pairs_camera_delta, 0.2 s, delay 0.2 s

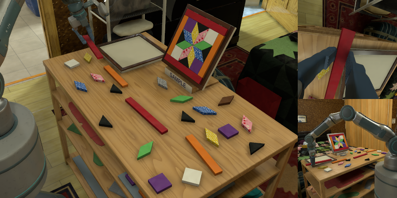R -300 -312 1669, 25 68 69, 86 -48 16, 28. Base. Camera 840, 2 -79 -61

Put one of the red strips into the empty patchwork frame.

position x=+0 y=+0 z=+0 grip=-5 | base forward=+47 left=+67 turn_left=+0.0
